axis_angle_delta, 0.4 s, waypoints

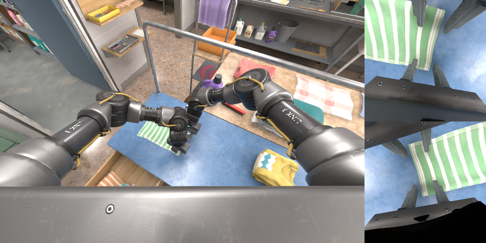R 474 -23 889, -26 20 -94, 52 85 4, 40. L 394 20 889, 6 2 -100, -50 -86 -5, 40. Base. Head 0 58. Camera 119 0 1625, 53 0 -85, 0 -100 0

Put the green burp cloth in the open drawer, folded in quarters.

right position: 0.2 0.2 -1.2; rotation: 0.33 -0.92 -0.22 0.1
left position: 0.2 -0.1 -1.4
base: 0.0 0.0 0.0
